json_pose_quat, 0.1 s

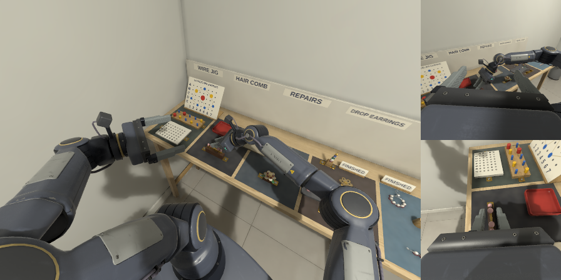R 397 401 83, -15 73 -67, 98 20 0, 26. L 183 367 320, 95 -30 -10, -32 -94 -12, 110. Base. Camera 27 59 645, 48 48 -73, 71 -70 0
{"right": {"position": [0.397, 0.401, 0.083], "rotation": [0.314, -0.577, -0.708, -0.259], "gripper": 0.026}, "left": {"position": [0.183, 0.367, 0.320], "rotation": [0.064, 0.726, -0.159, 0.666], "gripper": 0.110}, "base": [0.000, 0.000, 0.000]}

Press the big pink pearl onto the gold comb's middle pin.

{"right": {"position": [0.411, 0.354, 0.094], "rotation": [0.306, -0.601, -0.689, -0.266]}}
